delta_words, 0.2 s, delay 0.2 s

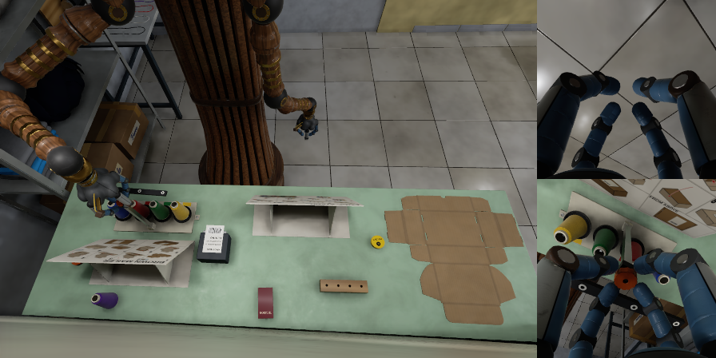R -579 912 399, 1 100 0, -92 1 38, 33, tips 0 -27 176, 26 0 176, 0 26 176, -27 -1 176. L 173 1550 1143, 0 100 0, -100 0 6, 30, tips 0 24 178, 25 0 179, 0 -25 179, -25 0 179. Base. Camera 1975, -4 89 46, 100 5 0

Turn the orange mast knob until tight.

R away 4 ccw 9 open 8t500496503i504500502m500505503r496501503 L right 0 tipaway 0 open 1t500501500i500500500r500500500 B500500500
